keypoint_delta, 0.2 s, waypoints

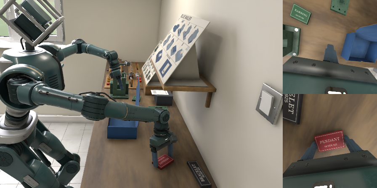R 141 669 820, 14 98 -15, -73 0 -69, 88. L -88 551 1349, 35 92 -18, 6 -21 -98, 0. Base. Camera 1487, 3 40 92, 100 -7 0

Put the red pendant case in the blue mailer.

R491478499496500496504500503 L500500500501499496500501505
